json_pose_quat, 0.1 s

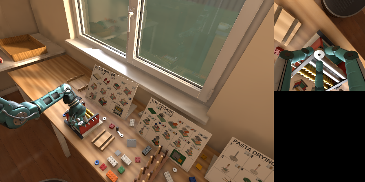R 454 54 134, 0 1 -100, -25 97 1, 34, tips 0 -25 153, 22 13 153, -22 13 153. Base. Camera 181 -530 918, 63 43 -64, 63 -77 10
{"arm": {"position": [0.454, 0.054, 0.134], "rotation": [0.000, 0.125, -0.992, -0.003], "gripper": 0.034, "thumb": [0.000, -0.025, 0.153], "index": [0.022, 0.013, 0.153], "middle": [-0.022, 0.013, 0.153]}, "base": [0.000, 0.000, 0.000]}

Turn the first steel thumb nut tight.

{"arm": {"position": [0.453, 0.053, 0.133], "rotation": [0.000, 0.369, -0.929, -0.001], "index": [0.022, 0.012, 0.153], "middle": [-0.023, 0.013, 0.153]}}
